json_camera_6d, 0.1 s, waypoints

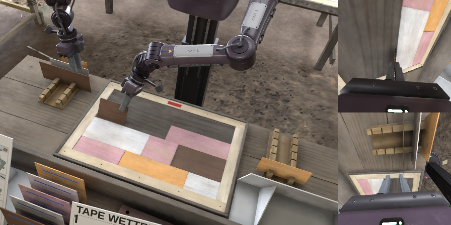R -362 -176 1264, 5 78 63, 32 -61 73, 24. L -179 -19 1256, -47 81 36, -25 27 -93, 2. Base. Camera 979, 9 -68 -73
{"right": {"position": [-0.362, -0.176, 1.264], "rotation": [-0.947, -0.160, 0.279, 0.317, -0.606, 0.729], "gripper": 0.024}, "left": {"position": [-0.179, -0.019, 1.256], "rotation": [0.847, 0.526, -0.074, -0.251, 0.274, -0.928], "gripper": 0.002}, "base": [0.000, 0.000, 0.000]}

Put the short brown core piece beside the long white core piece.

{"right": {"position": [-0.362, -0.176, 1.264], "rotation": [-0.947, -0.160, 0.279, 0.319, -0.594, 0.739], "gripper": 0.024}, "left": {"position": [-0.179, -0.018, 1.256], "rotation": [0.847, 0.526, -0.073, -0.252, 0.276, -0.928], "gripper": 0.024}, "base": [0.000, 0.000, 0.000]}
